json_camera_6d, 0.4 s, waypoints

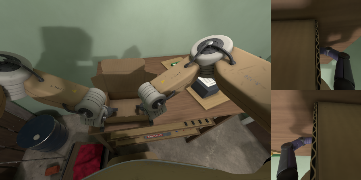R 58 95 616, -6 12 99, -99 8 -7, 6, tips 0 -14 130, 0 9 130. L -158 113 597, -5 9 100, -100 6 -5, 5, tips 0 11 128, 0 -11 128. Base. Head -9 50. Camera 540, 0 -64 -77
{"right": {"position": [0.058, 0.095, 0.616], "rotation": [0.083, 0.990, -0.114, -0.995, 0.076, -0.067], "gripper": 0.006, "thumb": [0.000, -0.014, 0.130], "index": [0.000, 0.009, 0.130]}, "left": {"position": [-0.158, 0.113, 0.597], "rotation": [0.066, 0.994, -0.082, -0.997, 0.062, -0.052], "gripper": 0.005, "thumb": [0.000, 0.011, 0.128], "index": [0.000, -0.011, 0.128]}, "base": [0.000, 0.000, 0.000], "head": [-0.149, 0.881]}

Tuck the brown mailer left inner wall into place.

{"right": {"position": [0.059, 0.101, 0.624], "rotation": [0.080, 0.994, -0.069, -0.995, 0.076, -0.062], "gripper": 0.003, "thumb": [0.000, -0.011, 0.129], "index": [0.000, 0.007, 0.129]}, "left": {"position": [-0.158, 0.121, 0.606], "rotation": [0.068, 0.995, -0.070, -0.996, 0.064, -0.055], "gripper": 0.000, "thumb": [0.000, 0.004, 0.126], "index": [0.000, -0.004, 0.125]}, "base": [0.000, 0.000, 0.000], "head": [-0.146, 0.880]}
